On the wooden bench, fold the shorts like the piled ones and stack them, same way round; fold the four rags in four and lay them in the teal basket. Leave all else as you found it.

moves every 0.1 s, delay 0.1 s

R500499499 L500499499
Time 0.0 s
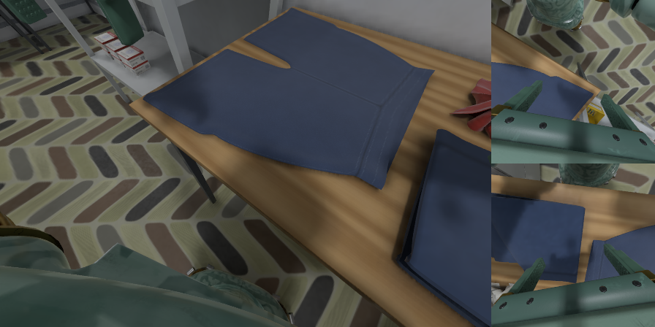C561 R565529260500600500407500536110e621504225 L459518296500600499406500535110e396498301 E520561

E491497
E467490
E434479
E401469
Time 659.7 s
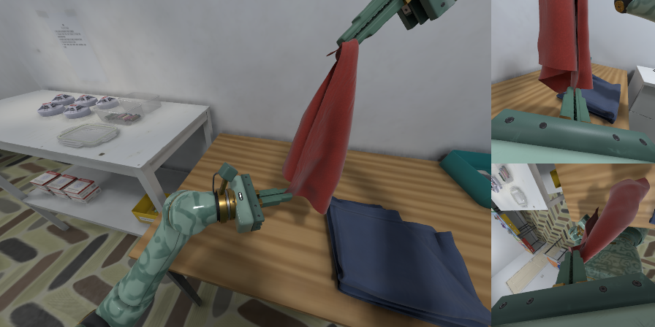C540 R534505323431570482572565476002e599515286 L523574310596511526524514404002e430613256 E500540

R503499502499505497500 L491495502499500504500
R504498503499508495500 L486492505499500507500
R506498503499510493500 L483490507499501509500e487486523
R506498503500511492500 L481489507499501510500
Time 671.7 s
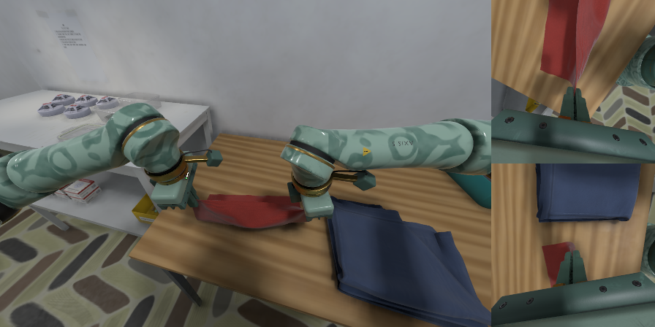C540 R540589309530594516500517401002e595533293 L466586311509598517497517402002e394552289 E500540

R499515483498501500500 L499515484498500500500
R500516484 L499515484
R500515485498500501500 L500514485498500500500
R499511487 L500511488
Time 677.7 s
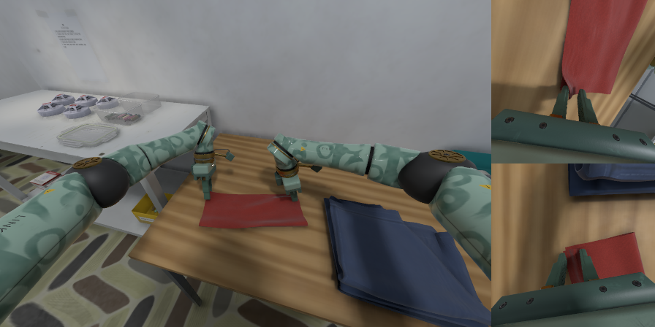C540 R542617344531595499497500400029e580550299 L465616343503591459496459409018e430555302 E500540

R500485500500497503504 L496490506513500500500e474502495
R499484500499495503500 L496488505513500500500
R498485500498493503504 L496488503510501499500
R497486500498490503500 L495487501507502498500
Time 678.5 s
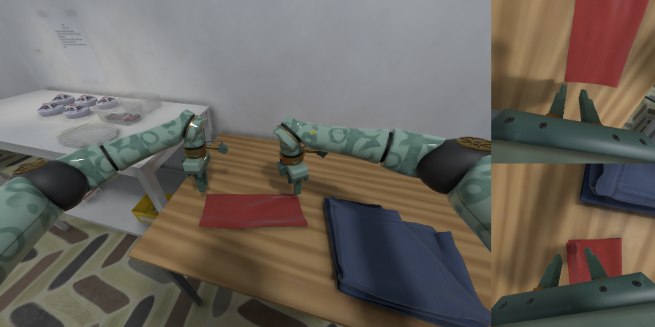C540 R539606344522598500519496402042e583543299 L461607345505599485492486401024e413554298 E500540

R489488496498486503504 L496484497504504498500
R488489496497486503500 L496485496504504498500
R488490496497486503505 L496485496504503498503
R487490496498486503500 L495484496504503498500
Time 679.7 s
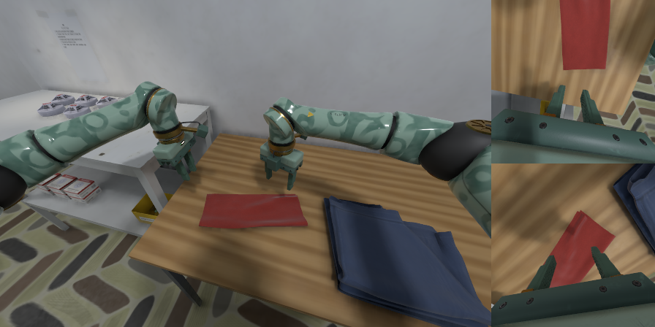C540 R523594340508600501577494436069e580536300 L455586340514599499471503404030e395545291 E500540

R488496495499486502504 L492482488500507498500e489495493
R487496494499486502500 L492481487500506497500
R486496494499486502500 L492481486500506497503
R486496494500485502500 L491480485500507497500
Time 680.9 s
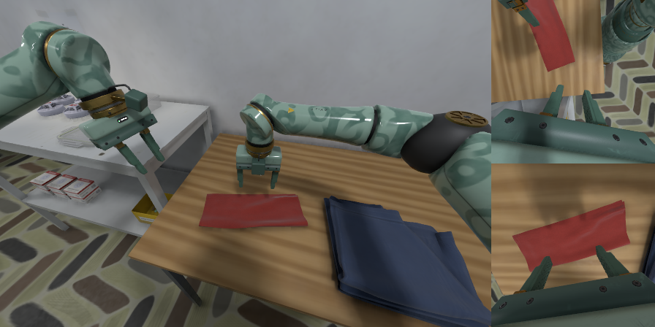C540 R506591333499600500600501493082e572534301 L444562321525597494445509417036e381535279 E500540

R499500499500499500500
hold
R500499499
R500500499
R500505499
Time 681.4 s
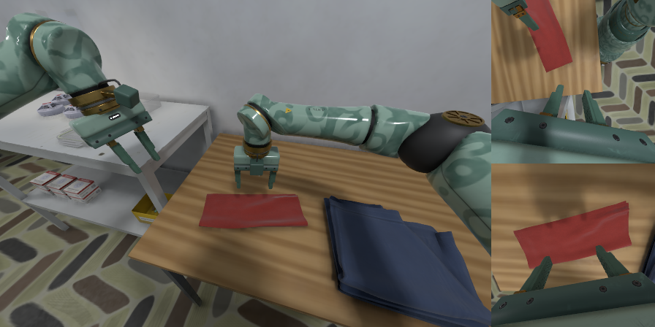C540 R504591332499600500600501497082e571534302 L443560320525597494444509418036e381535278 E500540

R500512498
R499520497500499500500
R498526496e501520500
R498527496
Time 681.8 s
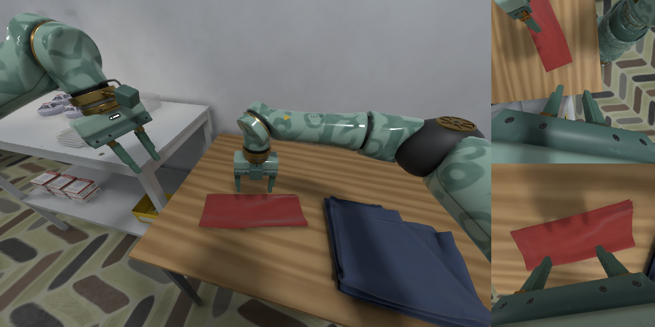C540 R504596332499600500600501497082e571537302 L443560320525597494444509418036e381535278 E500540

R499528496
R499528496500499500500
R499527496
R499521497
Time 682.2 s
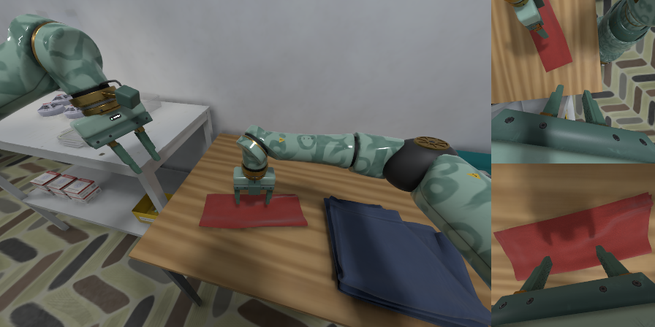C540 R504609331499600500600501498082e570546302 L443561320525597494444509418036e381535278 E500540

R499515498
R499508498
R500502499
hold
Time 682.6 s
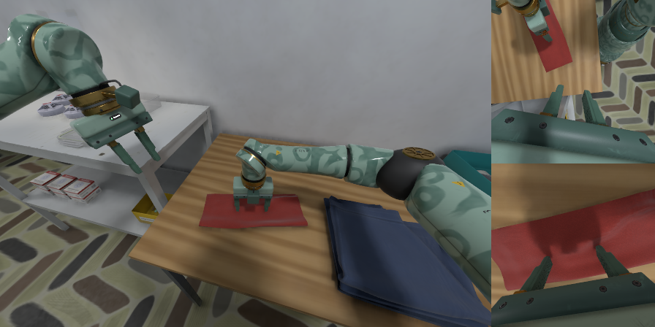C540 R503616330499600500600501498082e570550302 L443561320525597494444509418036e381535278 E500540

hold
hold
R500503499
R500507499
R500509500
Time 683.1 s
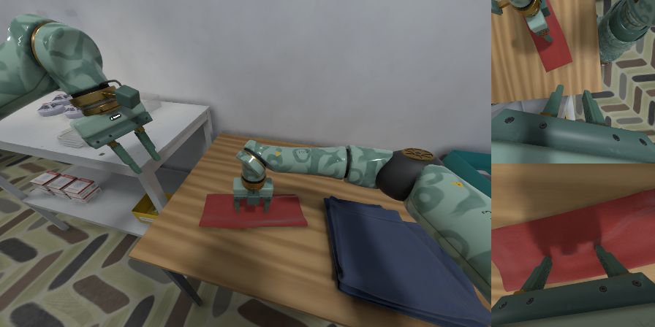C540 R503617330499600500600501498082e570550302 L443561320525597494444509418036e381535278 E500540

R500508500
hold
R500501499
hold
hold
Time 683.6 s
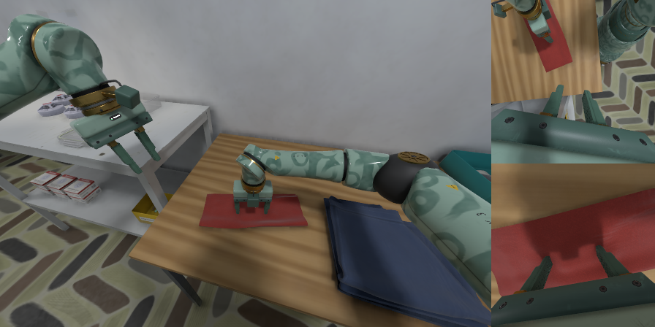C540 R503620330499600500600501498082e569552301 L443561320525597494444509418036e381535278 E500540

R500501499500500501490
hold
hold
hold
R500501499500500500490
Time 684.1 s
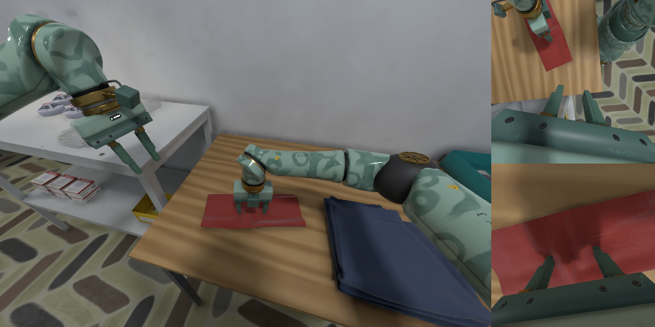C540 R503620330499600500600501498072e570552301 L443561320525597494444509418036e381535278 E500540

hold
hold
hold
hold
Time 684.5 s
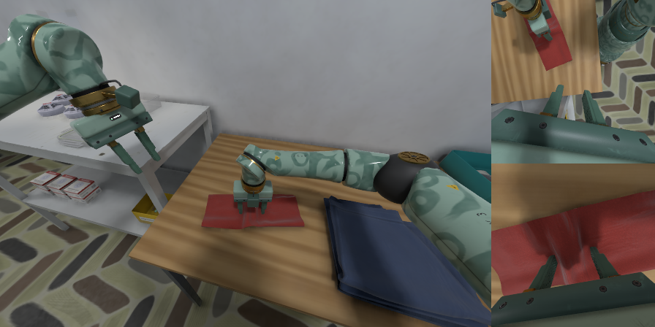C540 R503620330499600500600501498063e569552301 L443561320525597494444509418036e381535278 E500540

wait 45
R500501499500500501490
R500501499500500501490
R500501499499500500490
R500501499499500500497
hold
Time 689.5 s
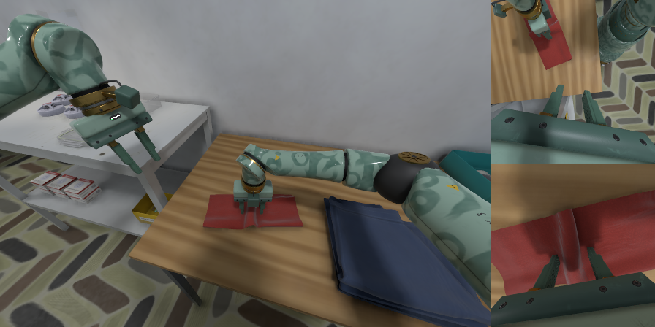C540 R503620330499600500600501498052e570552301 L443561320525597494444509418036e381535278 E500540

hold
R500501500500500500490
hold
hold
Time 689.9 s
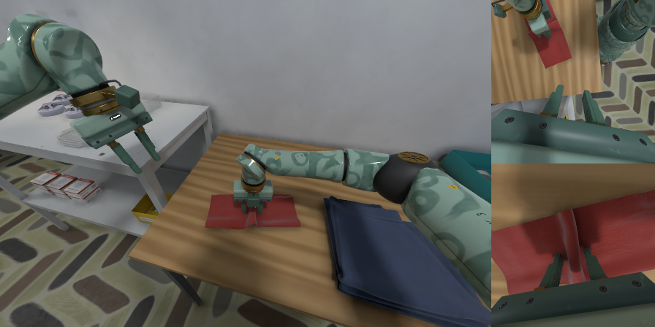C540 R503620330499600500600501498040e569552302 L443561320525597494444509418036e381535278 E500540

hold
R500501499500500501490
hold
hold
hold
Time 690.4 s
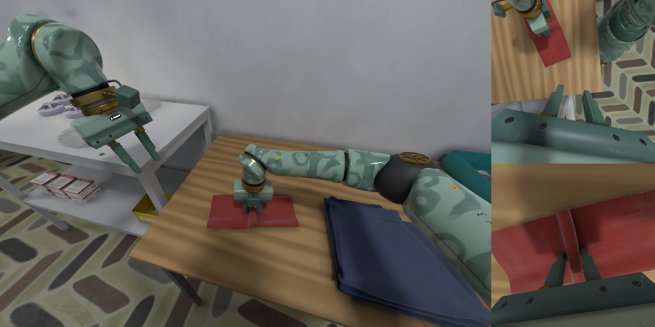C540 R503620330499600500600501498030e570552301 L443561320525597494444509418036e381535278 E500540

R500501499500500500490
hold
hold
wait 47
R500501500500500500490
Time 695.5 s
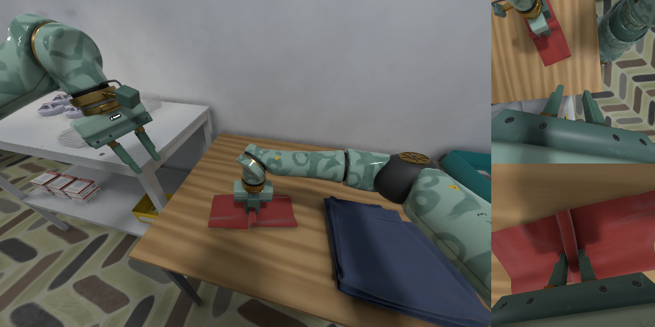C540 R503620330499600500600501498020e570552301 L443561320525597494444509418036e381535278 E500540

hold
hold
hold
R500501499500500500494
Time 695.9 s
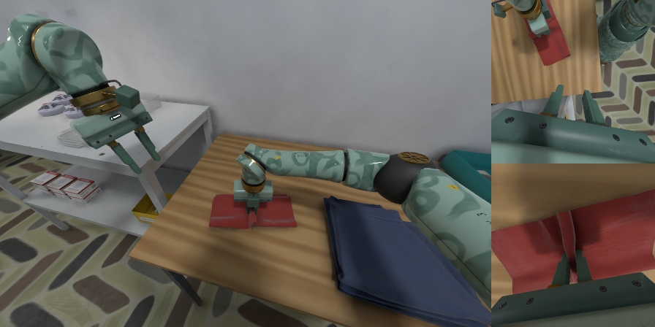C540 R503620330499600500600501498012e570552301 L443561320525597494444509418036e381535278 E500540

R500501499500500500494
hold
R501501499
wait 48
R501497499
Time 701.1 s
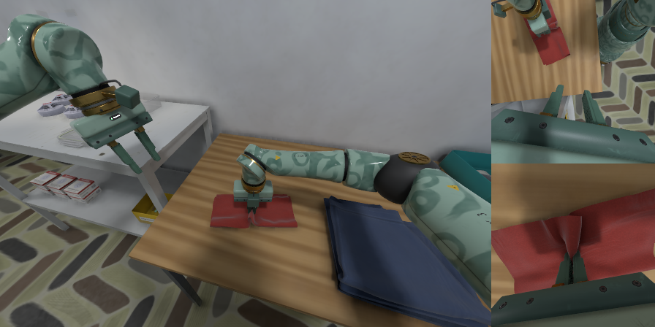C540 R503620330499600500600501498004e570552301 L443561320525597494444509418036e381535278 E500540

R501493499
R500487500
R500483500
R500482500
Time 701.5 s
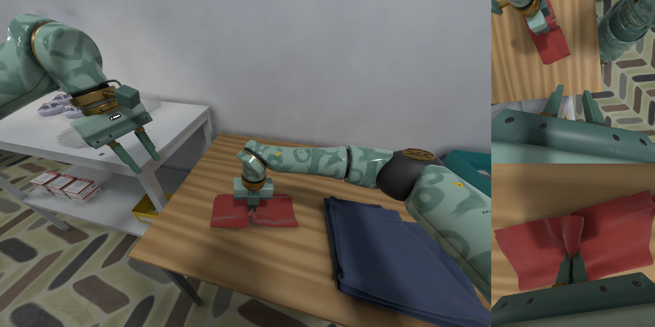C540 R503616330499600500600501498004e570551302 L443561320525597494444509418036e381535278 E500540

R500482500
R500482500
R500482499
R500482499
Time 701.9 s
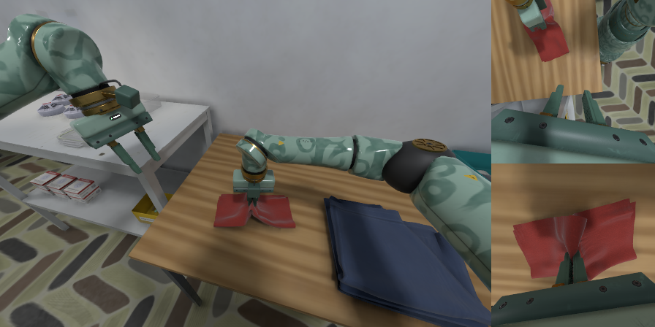C540 R503608330499600500600501498004e571546302 L443561320525597494444509418036e381535278 E500540

R500482499
R500482500
R500482500
R500482500
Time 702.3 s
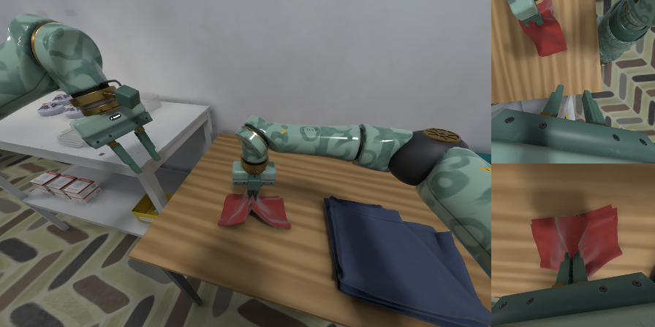C540 R503600330499600500600501498004e571540302 L443561320525597494444509418036e381535278 E500540

R500482499
R500482500
R500482500
R500482500
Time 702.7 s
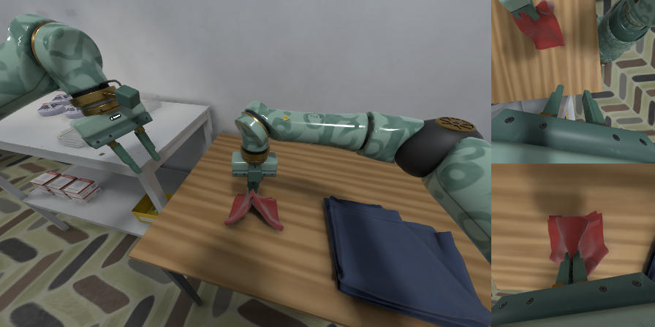C540 R503593330499600500600501498004e571537302 L443561320525597494444509418036e381535278 E500540

R500482499
R500482499
R500482500
R500482500
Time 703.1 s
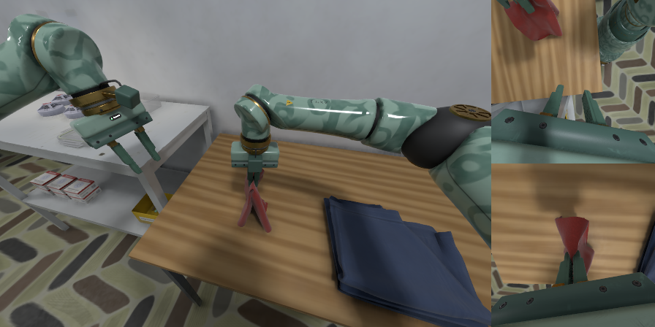C540 R503585330499600500600501498004e571532301 L443561320525597494444509418036e381535278 E500540

R500482499
R500482499
R500482500
R500482500
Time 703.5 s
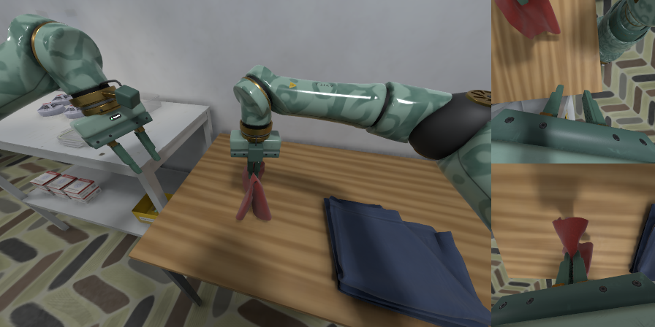C540 R503577330499600500600501498004e570527301 L443561320525597494444509418036e381535278 E500540

R501482500
R501482499
R500483499
R500486500
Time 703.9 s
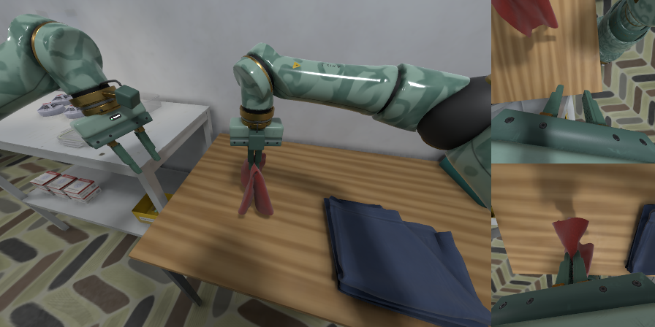C540 R503570330499600500600501499004e570522300 L443561320525597494444509418036e381535278 E500540

R500490500
R500494499
hold
hold
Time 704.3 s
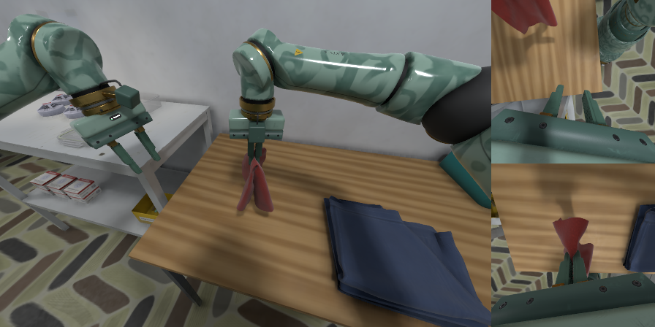C540 R503566330499600500600501499004e569519299 L443561320525597494444509418036e381535278 E500540

hold
hold
hold
hold
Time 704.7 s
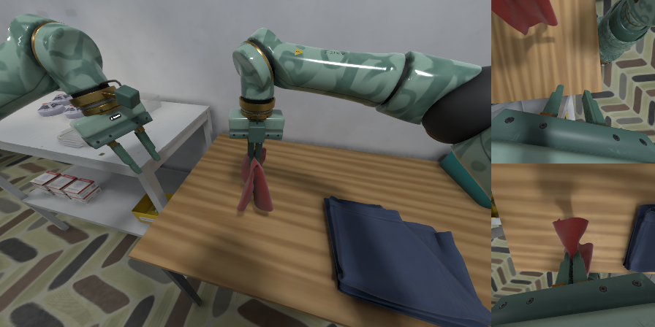C540 R503566330499600500600501499004e569519299 L443561320525597494444509418036e381535278 E500540

R507498501501500499500
R514496503
R522494505500501498500
R528493506500501497500
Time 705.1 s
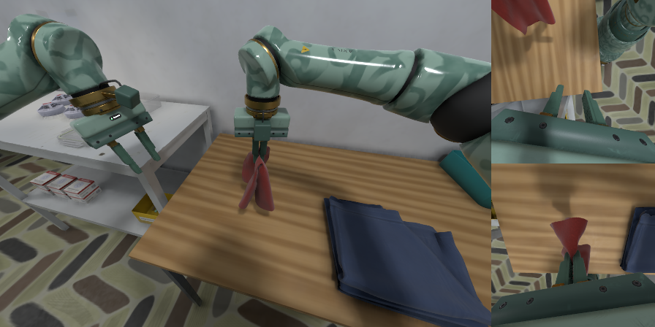C540 R509565331500600500600500498004e573518298 L443561320525597494444509418036e381535278 E500540

R531492507500501497500
R531492506500500497500
R531493505500500497500
R531493505500500497500
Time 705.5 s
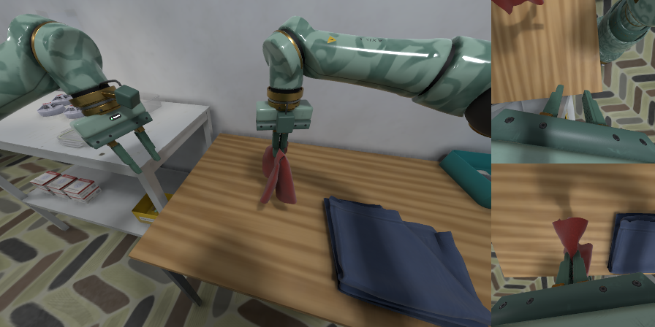C540 R520562334504600500600496498004e579515296 L443561320525597494444509418036e381535278 E500540

R531493505500501497500
R531492505501501497500
R531493505501500497500
R531494504500500497500
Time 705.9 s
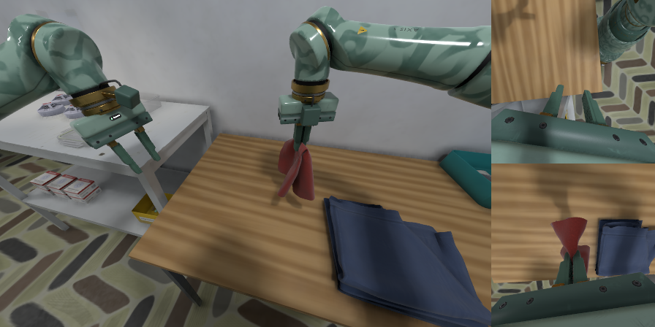C540 R534559336508600501600492497004e586513292 L443561320525597494444509418036e381535278 E500540

R531494504500501497500
R530494503500501497500
R530495503500500497500
R531495503500500497500
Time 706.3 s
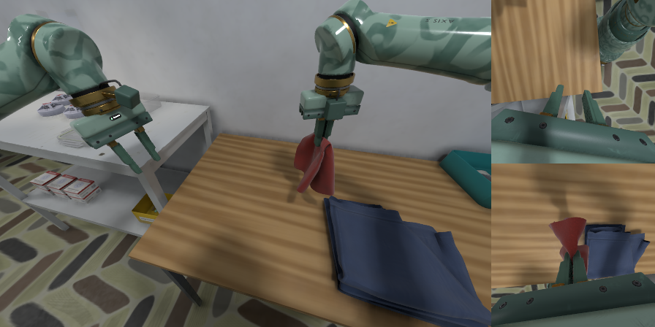C540 R547557338512599501599488496004e592510288 L443561320525597494444509418036e381535278 E500540

R531495502500501497500
R531496502500501497500
R531496502501501497500
R531496501501500496500
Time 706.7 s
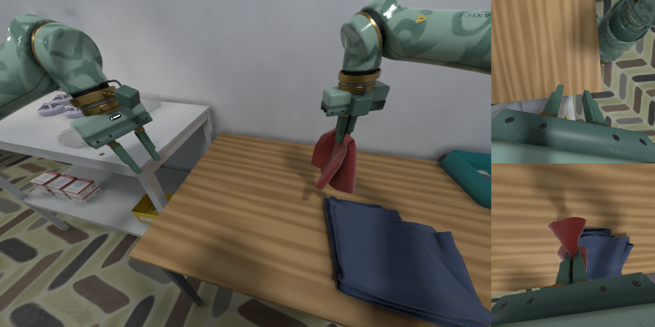C540 R561555340516599501599484495004e598509284 L443561320525597494444509418036e381535278 E500540

R531496501500500496500
R531497501500501496500 L500499499
R531497501500501496500
R531497500500501496500
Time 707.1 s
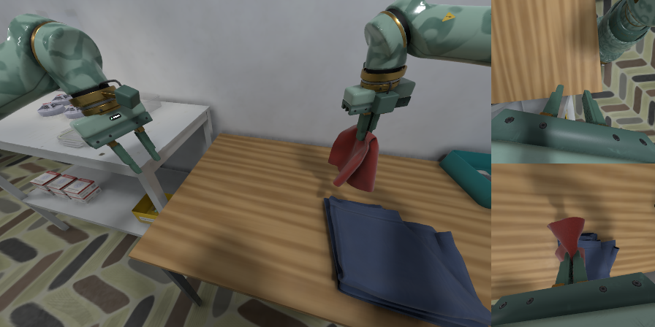C540 R574554340521598501598479494004e603508280 L443561320525597494444509418036e381535278 E500540

R531497500500500496500
R532497500501500496500
R531497500501501496500
R531497500500501496500
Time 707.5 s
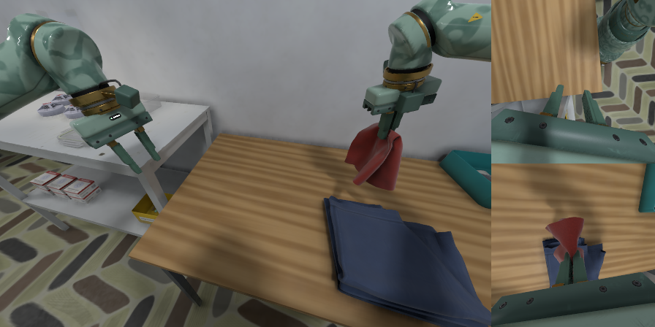C540 R588553341526596502596474493004e607507276 L443560320525597494444509418036e381535278 E500540

R531497499500501496500
R531498499500501496500
R532498499501500496500
R531498499501500497500
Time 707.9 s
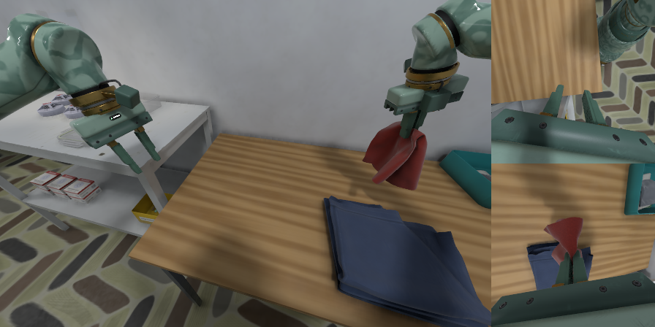C540 R602552341532595502595468492004e610507273 L443560320525597494444509418036e381535278 E500540

R532497498500501496500
R532497498500501496500
R531498497500500496500
R532498497500500496500
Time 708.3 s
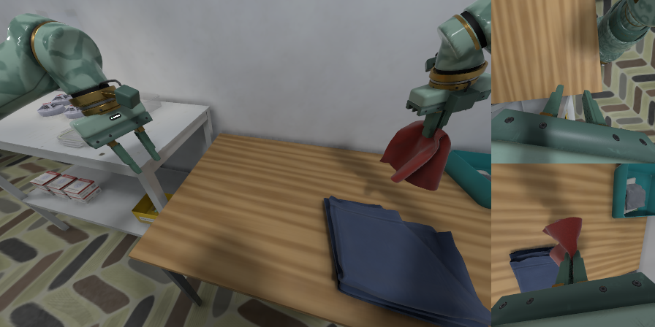C540 R616552340536593502593464491004e613508270 L443561320525597494444509418036e381535278 E500540

R531498497501501496500
R531498496501501496500
R530498495500500496500
R530499495500501496500
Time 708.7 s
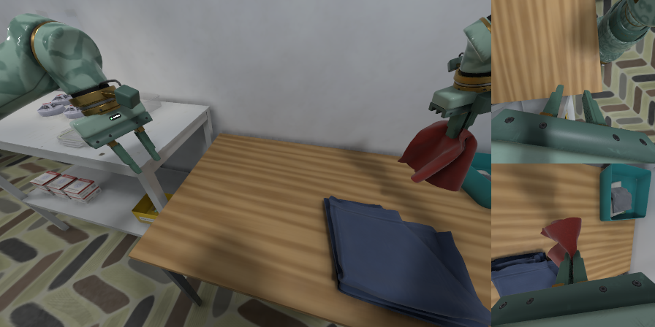C540 R630551339541591502591459490004e616509267 L443560320525597494444509418036e381535278 E500540

R531498495501501495500
R531498495501501495500
R531498495500501495500
R530498495500500495500
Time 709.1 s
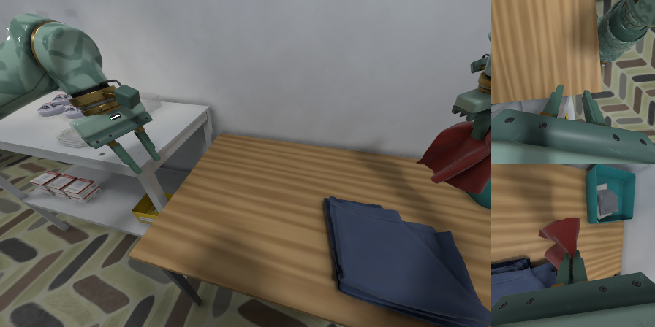C540 R643551337547588502588453489004e619510264 L443560320525597494444509418036e381535278 E500540

R531498495500500495500
R531498494501501496500
R531499494501501496500
R531498494501501495500
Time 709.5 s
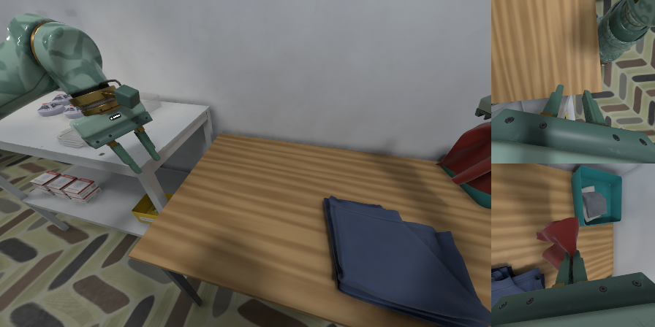C540 R658550335553585502584447487004e621513262 L443560320525597494444509418036e381535278 E500540

R531498494500500495500
R531498494500500495500
R531499494501501495500
R531499494501501495500
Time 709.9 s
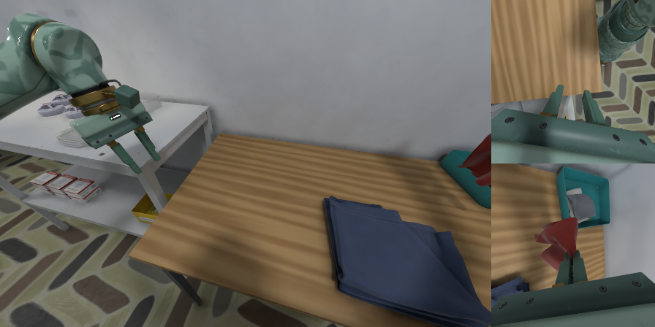C540 R671550333558581502581442487004e622514261 L443560320525597494444509418036e381535278 E500540

R531498493500501495500
R530498493500501495500
R530499493501500495500
R529498493501500496500
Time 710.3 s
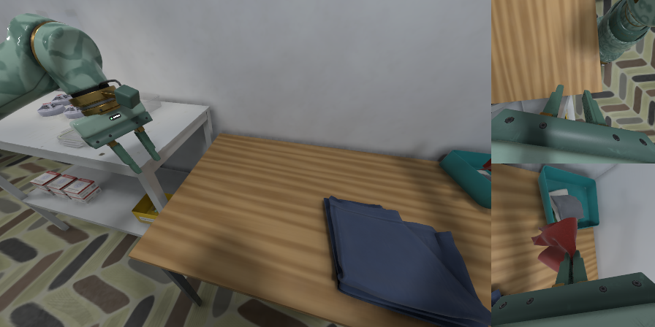C540 R686550329564576501576436485004e623518262 L443560320525597494444509418036e381535278 E500540

R524498493500500496500
R517498496500500497500
R509499497
R502499499
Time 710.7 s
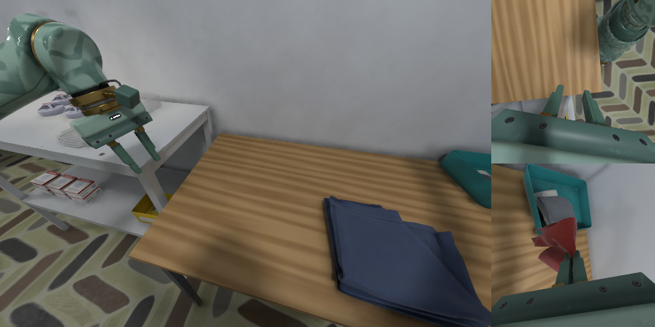C540 R694550328567574501574434485004e623519263 L443560320525597494444509418036e381535278 E500540

hold
hold
hold
hold
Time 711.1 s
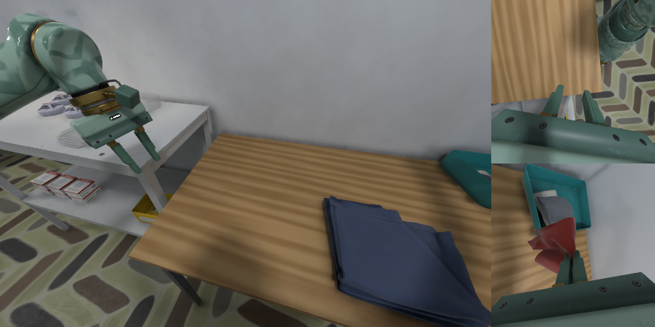C540 R694550328567574501573434485004e623519263 L443560320525597494444509418036e381535278 E500540

B501494502
B502483505
B504469508
B505458511
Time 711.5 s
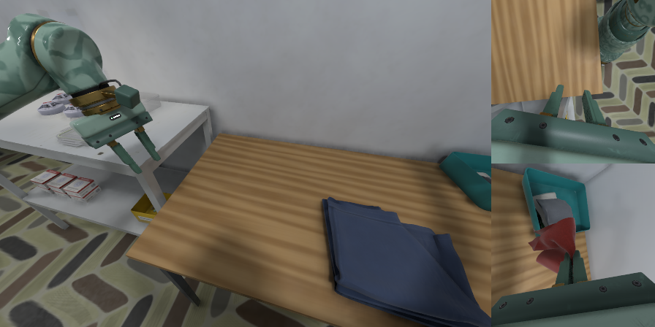C540 R694549328567574501573433485004e623519263 L443561320525597494444509418036e380535278 E500540

L503499500 B507451513
B508446515
B508445515
B507447515
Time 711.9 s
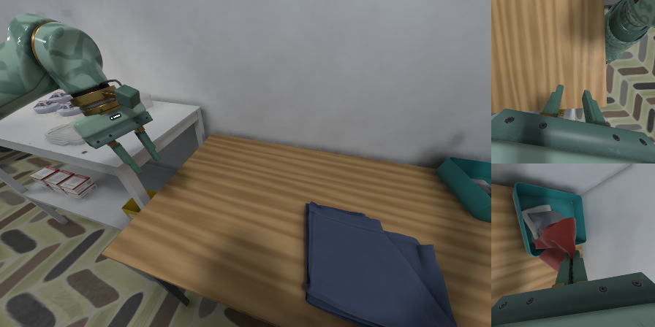C540 R694550328567574501573434485004e623519263 L443561320525597494444509418036e381535278 E500540

B506454513
B505461511
B503473507
B502486504
